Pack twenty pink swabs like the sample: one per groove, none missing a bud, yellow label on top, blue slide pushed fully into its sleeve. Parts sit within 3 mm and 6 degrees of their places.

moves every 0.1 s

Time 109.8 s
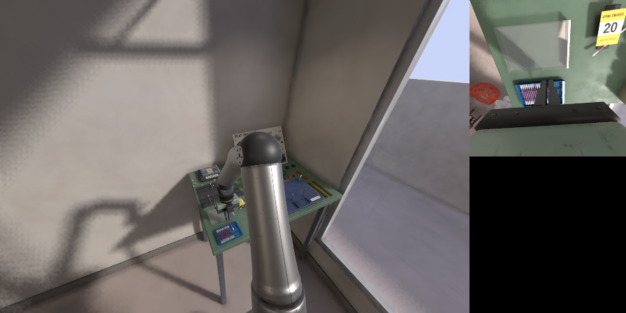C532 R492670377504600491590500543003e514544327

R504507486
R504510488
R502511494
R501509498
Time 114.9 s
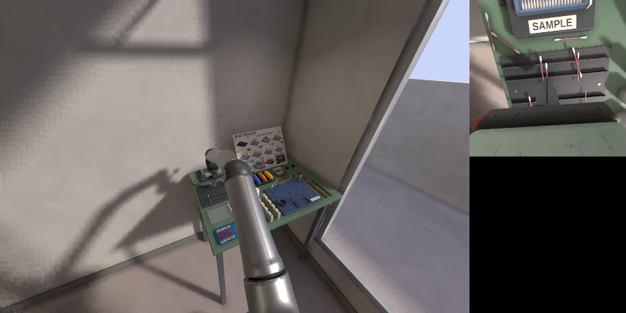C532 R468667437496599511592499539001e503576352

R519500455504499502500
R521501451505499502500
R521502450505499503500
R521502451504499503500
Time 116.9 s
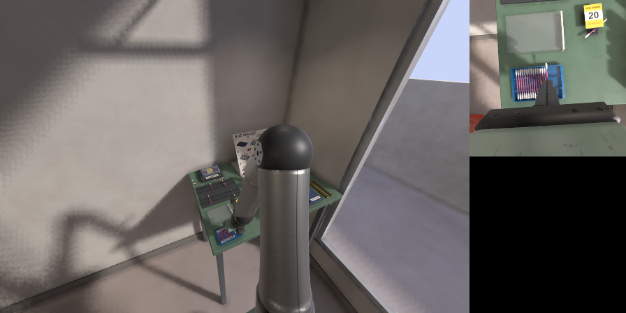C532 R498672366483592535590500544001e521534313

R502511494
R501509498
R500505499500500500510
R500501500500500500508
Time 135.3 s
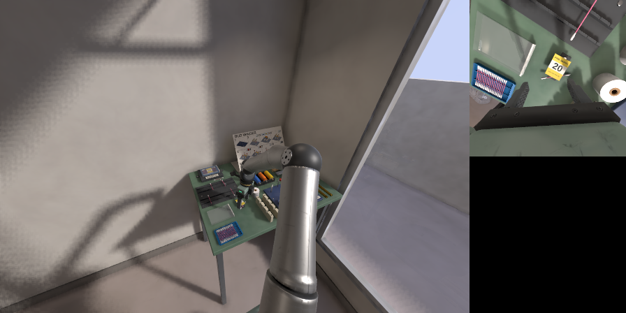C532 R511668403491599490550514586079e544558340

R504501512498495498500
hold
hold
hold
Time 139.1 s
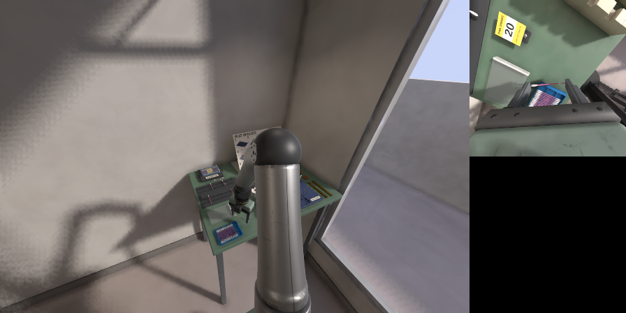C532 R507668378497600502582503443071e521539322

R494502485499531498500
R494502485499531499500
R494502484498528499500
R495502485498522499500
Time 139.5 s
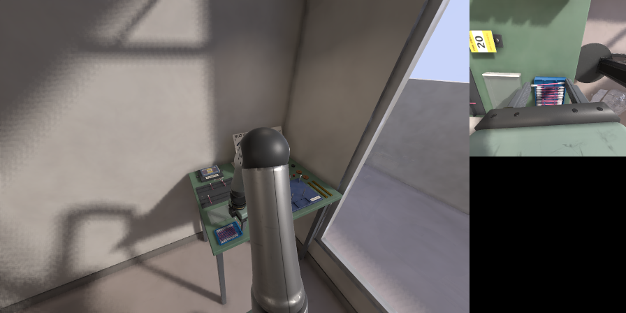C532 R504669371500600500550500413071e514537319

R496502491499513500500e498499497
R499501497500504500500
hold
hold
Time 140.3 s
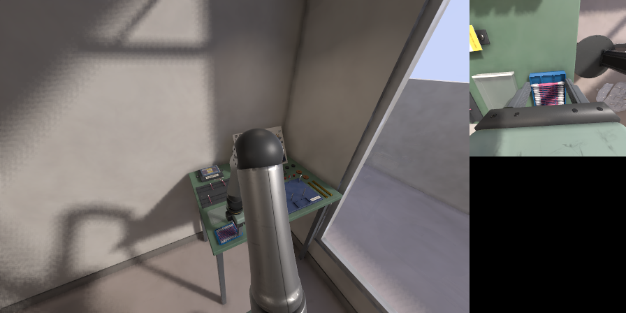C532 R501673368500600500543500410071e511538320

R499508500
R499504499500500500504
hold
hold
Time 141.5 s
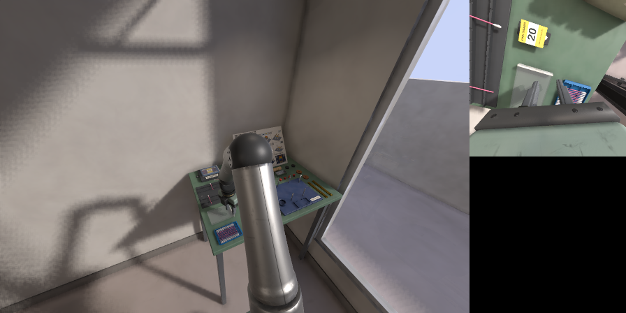C532 R494667391508600501578495437035e508544327

R486498548502471495500
R486498548503471496500
R485497548503470496500
R486497549504471496500e500522522
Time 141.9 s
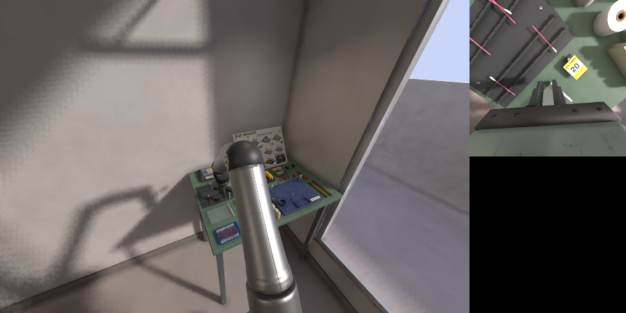C532 R488666412512599509597490477018e506553337

R486498549504471496500
R487498548504471497500
R486498548505470497500
R486497549506470498500
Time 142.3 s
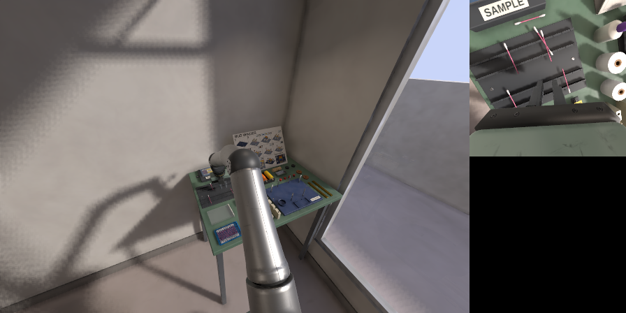C532 R482665434510597521597485521018e506565346

R485498549505471499500
R486500547505472499500
R486502544506473499500
R489502536505479500500
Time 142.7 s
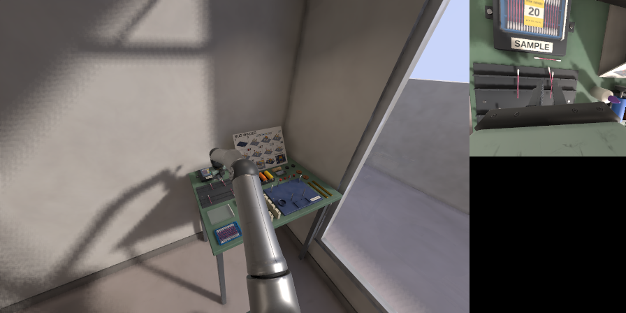C532 R476665453502595530580481557018e508579355

R492503527503486501500
R495502514
R498501504501498500500
hold
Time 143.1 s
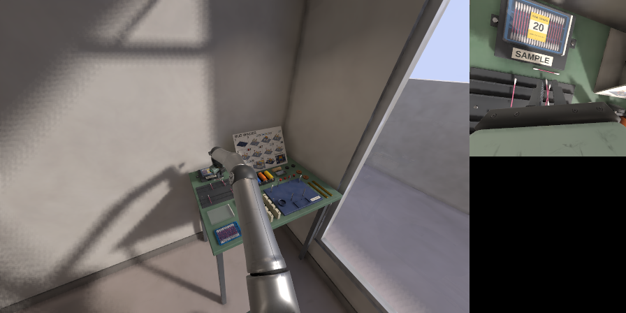C532 R474666459498595532574480564018e507588359

hold
R499510502500500500497
R499519503
R499521503
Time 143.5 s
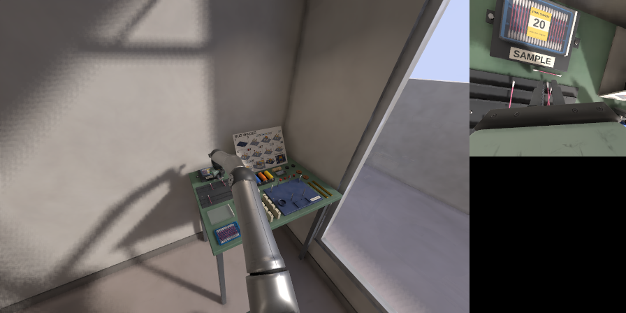C532 R474671459498595532574480564015e507591359

R501515502
R501508501
hold
hold
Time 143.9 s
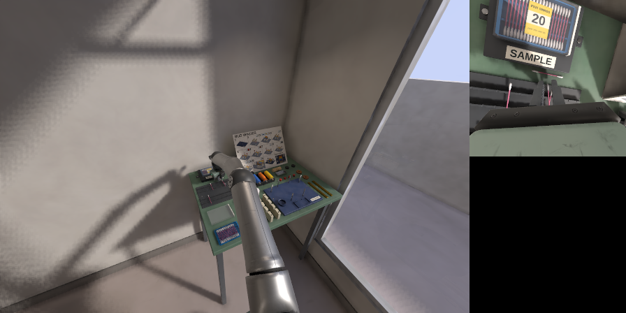C532 R474674460498595532574480564015e506593360

R501500500500501500485
hold
R500500500
hold
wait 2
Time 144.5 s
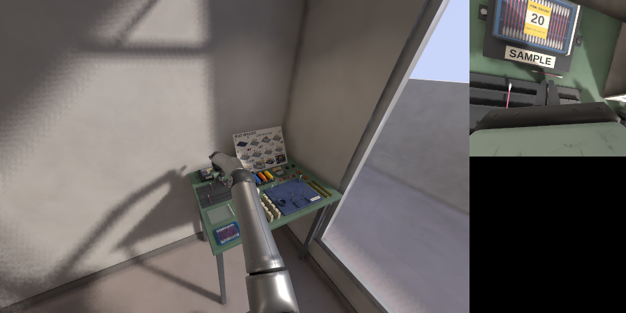C532 R474674460499595532575480563003e506593360

R501492496
R502483491500500501500
R506482478499502502500
R509489465498504503500
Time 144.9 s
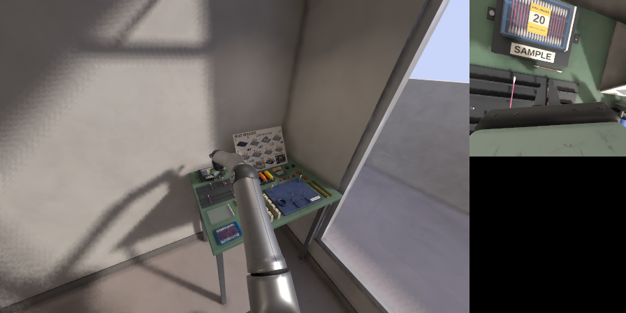C532 R475669455498595532576481562003e509584357

R513494456498504503500e520453480
R514498452498504503500
R514501451498504503500
R514501451498504503500
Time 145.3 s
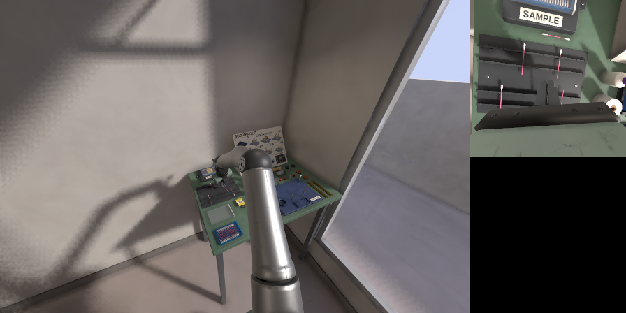C532 R481667435495595530581486558003e516564347

R514501451497505503500
R514501451497505504500
R514501451498504504500
R514501451498504503500
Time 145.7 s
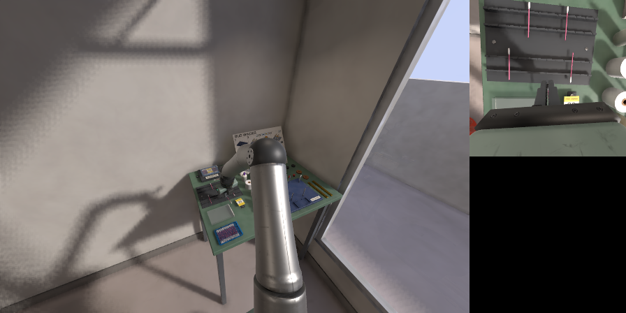C532 R488668413492596528585492552003e521550336

R514501451498505503500
R514501452498504503500
R513502454499504503500
R512503458499504503500
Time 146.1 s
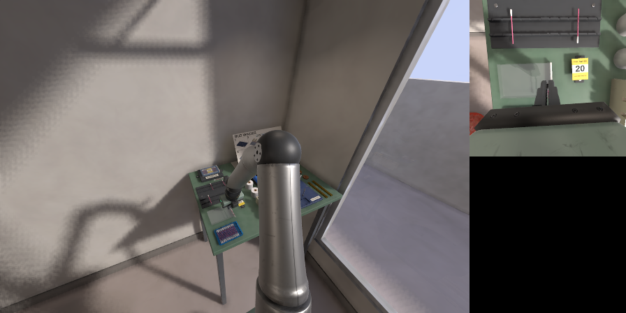C532 R494668392489596527589497546003e523541325

R509504467499503502500
R507503476499502502500
R503502487
hold
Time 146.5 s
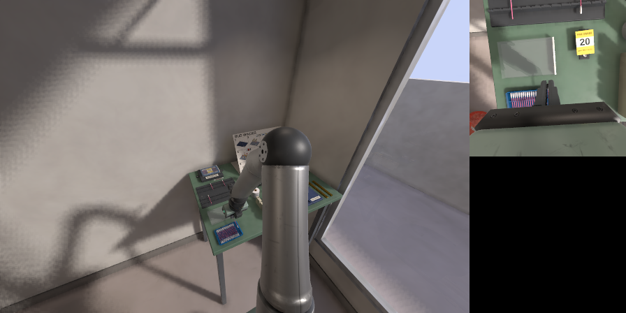C532 R497669381487595527590500543003e525538320

hold
hold
R503503493500499500500
R505507486500498500500
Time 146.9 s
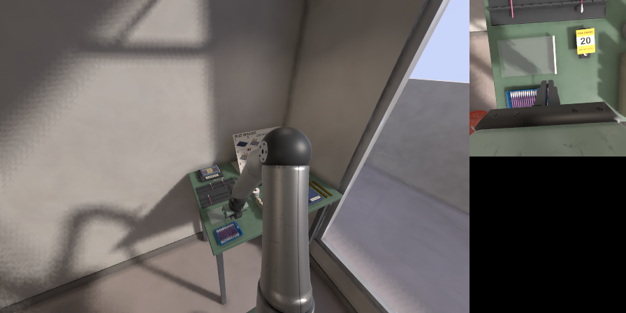C532 R497670380487596527590500544003e525538320

R504509489500498500500
R502511494500498500500
R501508498
R501504499500500500510
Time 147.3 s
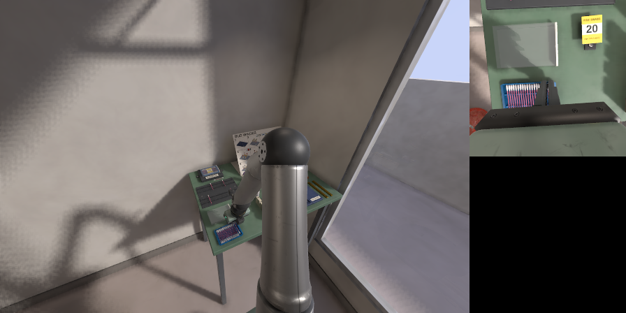C532 R498674377486595526589500546003e525539321

R500501500500500500506
hold
hold
hold
hold
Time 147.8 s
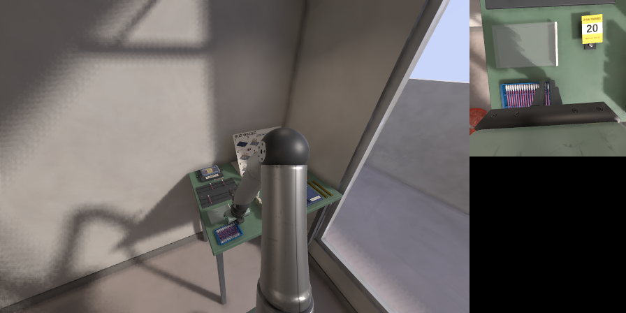C532 R499674377486595526589500546008e525539321

R499491502499501500500
R498482507498504501500
R495483522497511503500
R490489538495517505540
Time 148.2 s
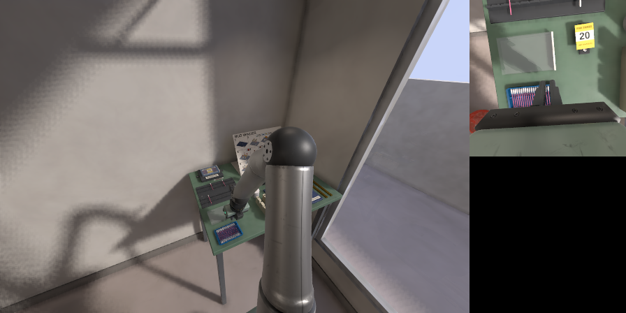C532 R497668382486596525592503539008e527538320

R486494547493521506540e502517525
R485496550494523508540
R485497551495523509526
R485497551495524509500
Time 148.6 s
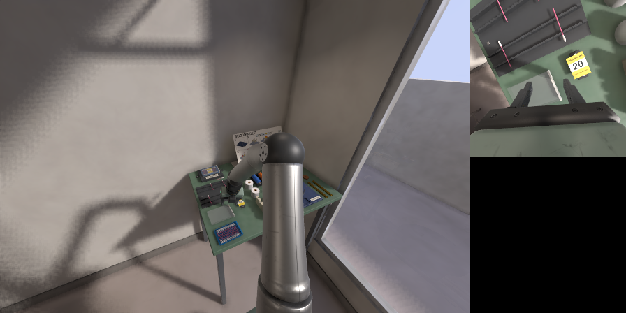C532 R491666403483596521599516505066e527546331

R485498552496524509500
R485498552498524509500
R485497551499524510500
R485497551500524510500
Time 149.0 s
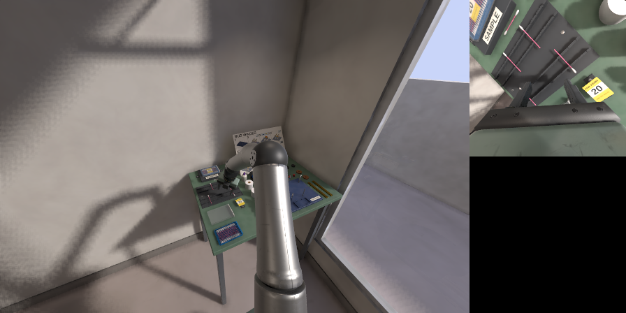C532 R484665425477595523590529469067e522557342

R485498552501524510500
R484497552502524510500
R485497552503525510500
R486498552504525510500
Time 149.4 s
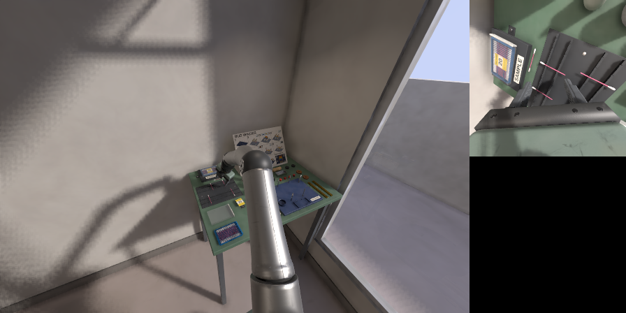C532 R478664448474591533567542439067e515570351

R486500550505524509500
R487501546506523508500
R489502537505518506500
R492502527504512504500
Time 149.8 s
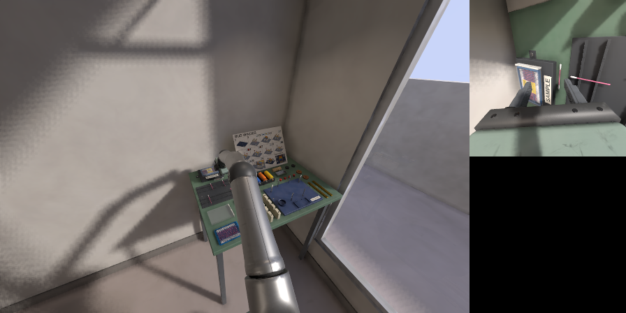C532 R472665468476585547539553424067e505584357

R497502515
hold
hold
hold
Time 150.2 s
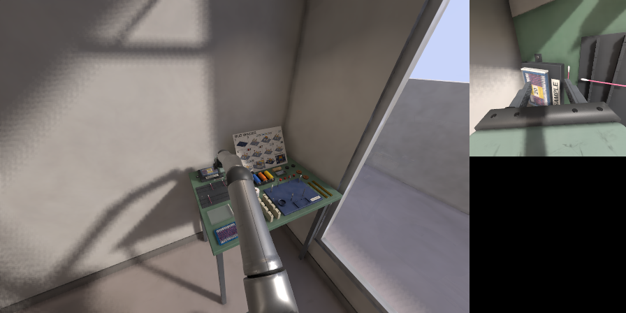C532 R471665471477584550534555424067e504589358

R499505503500501500500
R498510505
R497512505
R498508504
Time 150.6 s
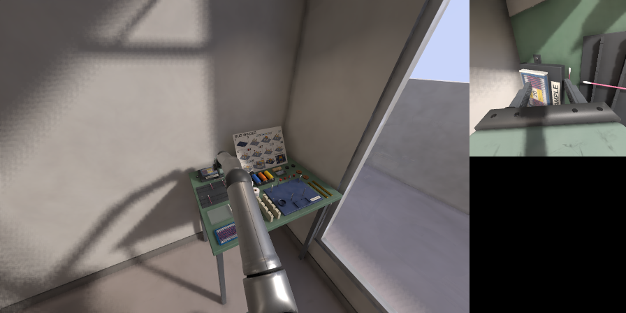C532 R470668473478584550534555423067e503593359

R499506503
R499505502
R500504501
R500504500
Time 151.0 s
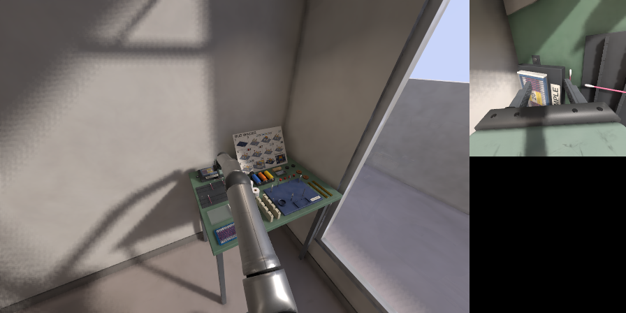C532 R470671474478584550534555423067e503596360

hold
hold
R501501498
R501501496
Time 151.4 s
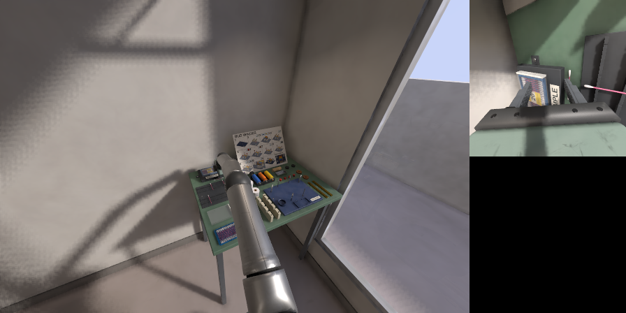C532 R470671474478584550534555423066e503595360

R502502495
R502502495
R502502496
R502501497
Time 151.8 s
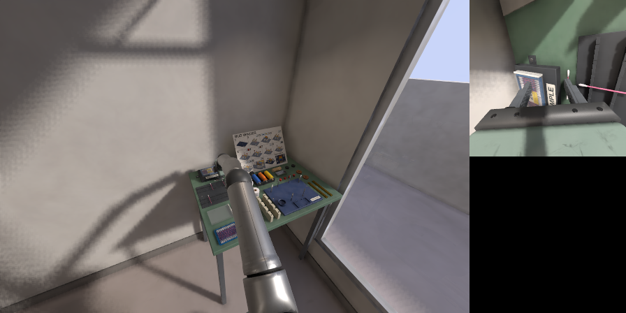C532 R471671472478584550534555423066e503592359

R501500498
R501498499
R501492498500499500500
R502486495500497499500
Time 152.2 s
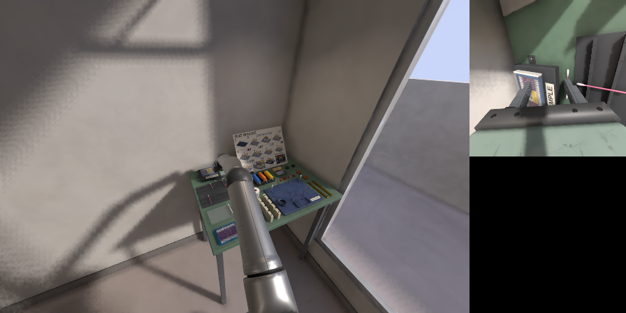C532 R471670471478584550534555424067e504590358

R501488495498488495500
R500494496496478490500
R501499496495474488500
R502499495497474488513
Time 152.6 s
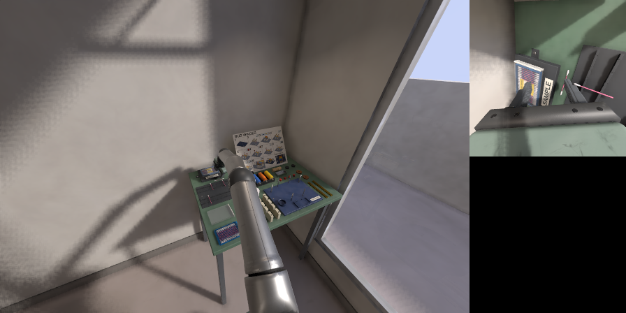C532 R472667468476589539561545435067e506593360

R501500495498474488500
R500501495499474488500
R500501495501473487500
R501501495502473487500
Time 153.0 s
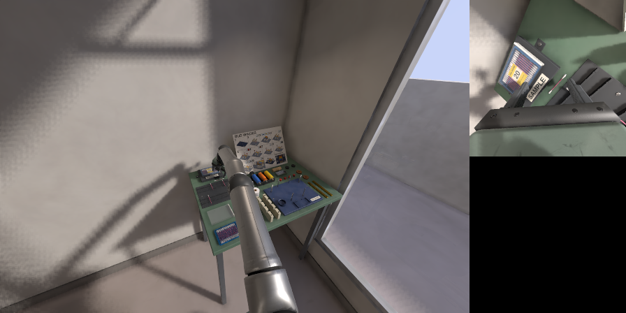C532 R472667466480593529589530465080e505601362

R501502494504474488500
R501502495505474488500
R501501495507474489500
R500503495508474489500
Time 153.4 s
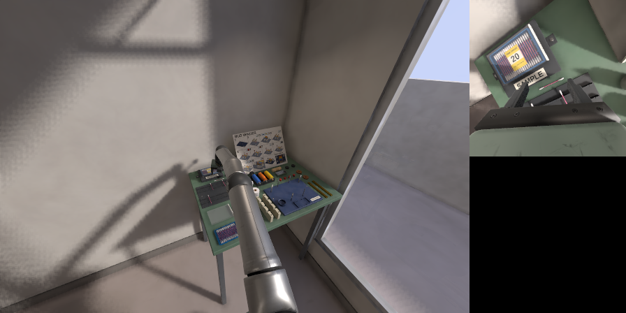C532 R472668464485594530599514505080e504597360

R502501494509474490500
R501501495509476492500e512477495
R501501497506485496500
hold
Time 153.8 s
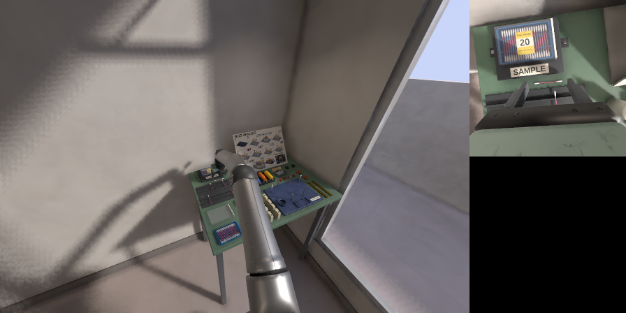C532 R473668462485592536593500538080e508587359

hold
hold
R499510501
R498520503
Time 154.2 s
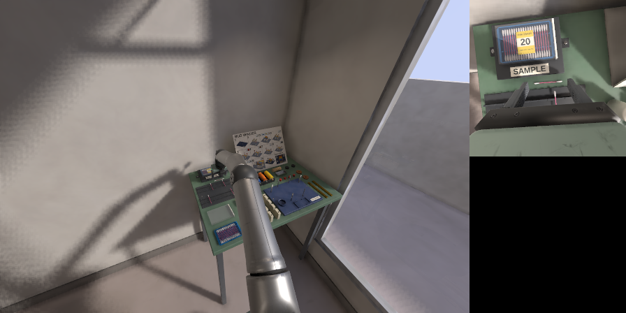C532 R473670462485592536592500538080e508588359

R498521505
R498514505
R499508503
R499503502
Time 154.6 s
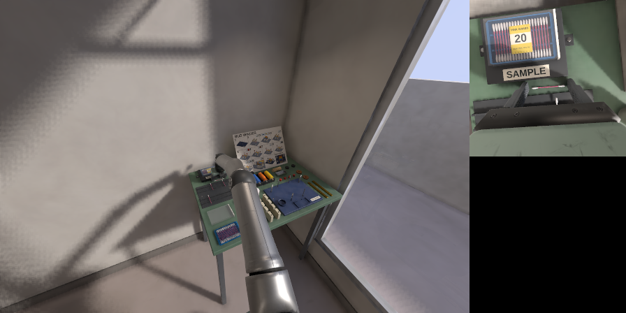C532 R472677464485592536592500538080e507595360

hold
R500500501
hold
hold
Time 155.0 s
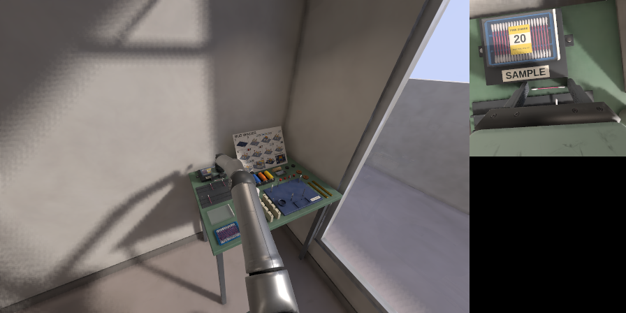C532 R472677464485592536592500538080e507596361

hold
R500500500500500500490
hold
hold
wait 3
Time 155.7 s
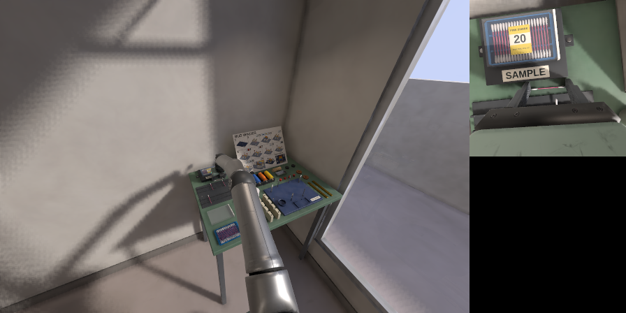C532 R472677464485592536592500538071e507596361

R502491496
R504482490500501499500
R509480477498508499500
R513487463495517499500
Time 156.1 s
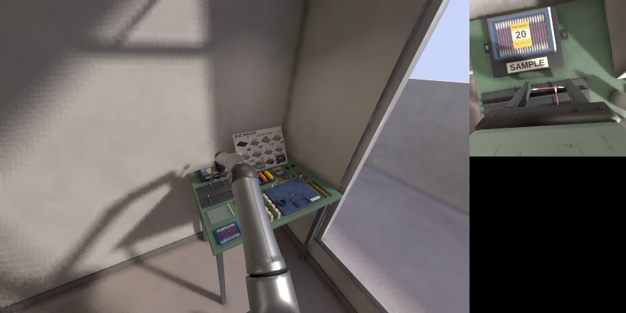C532 R475670457489593535595500530071e507585357

R517492454494522499500
R519497451493524499500
R520499450493525499500
R520499449493525500500
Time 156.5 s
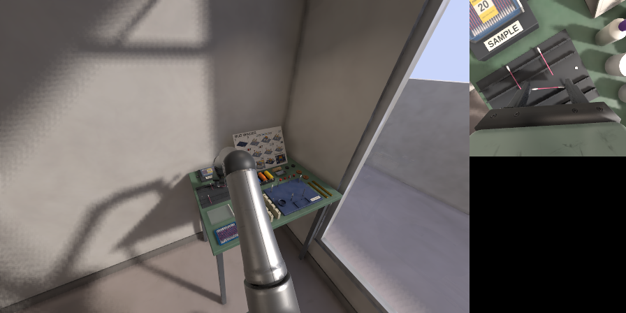C532 R483669436501596528600500494071e503566346

R519499449493524501500
R519500449493524501500
R519500450493525501500
R519500449493525502500
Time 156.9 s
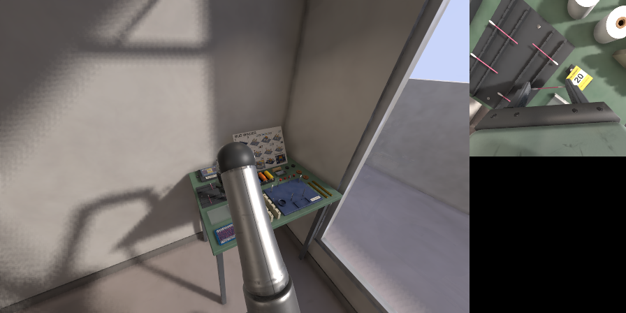C532 R492668413508598518591501458071e501554336

R519500449493524503500
R519500449494524504500
R518500450494524504500
R519500451495524504500
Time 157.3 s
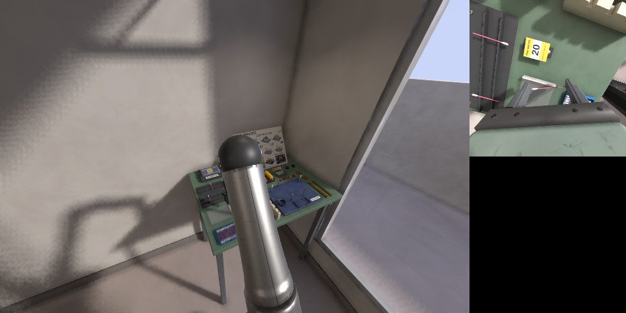C532 R500668391506600507570501428071e503545327

R518501453495523505500
R517502455496522505500
R514503464497517503500
R509503474498511502500
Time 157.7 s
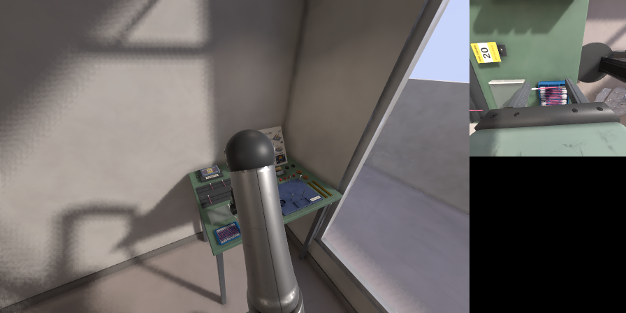C532 R507669374501600501546500411071e507539319

R505502487
hold
R500500500499500500500
hold
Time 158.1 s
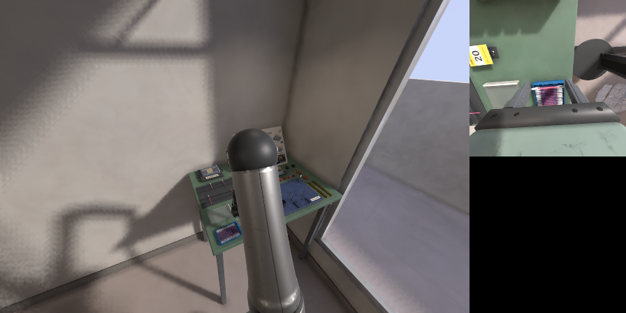C532 R508669371500600500543500410071e508538318

hold
R495506498
R492511496
R493512497
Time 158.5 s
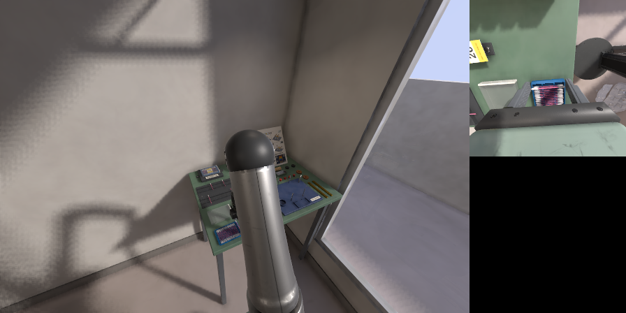C532 R506672370500600500543500410071e507539319

R497510499
R499508499
R500504500500500500504
R500501500
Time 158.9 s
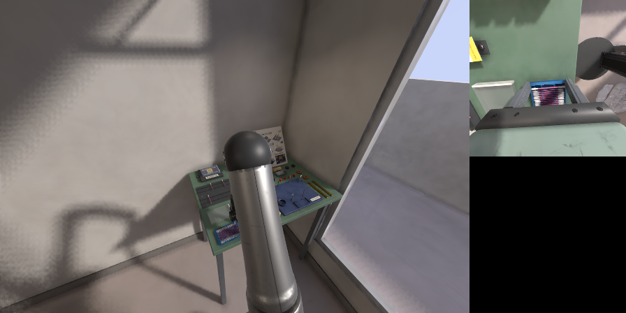C532 R505675370500600500543500410075e506540321

hold
hold
hold
hold
R500490504
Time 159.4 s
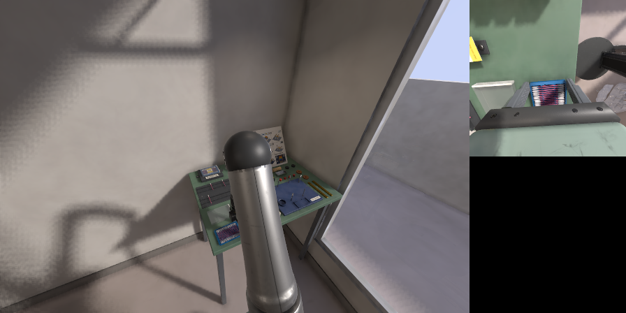C532 R505675370500600500543500410075e506540321

R500481509500498500500
R501482516500488500500
R501489522500476500469
R501494525500470500500
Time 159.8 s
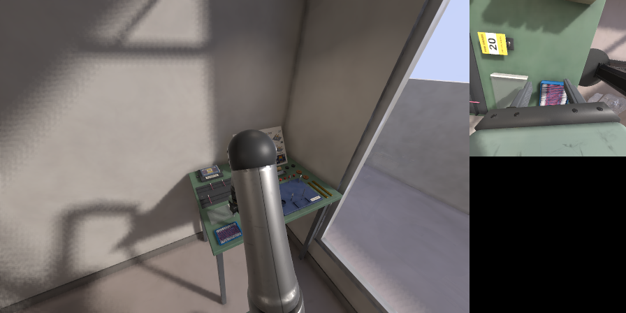C532 R505668378500600500564500423049e508539320

R501496526500469500500
R501497526500469500500
R501497527500469500500
R501497527500468500500
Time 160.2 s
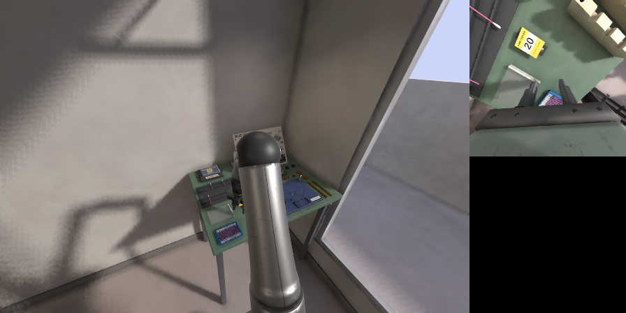C532 R506667390500600500592500462044e512543326

R501497526500468500500e515510515
R501498526500469500500
R501499526500469501500
R501501527500469501500
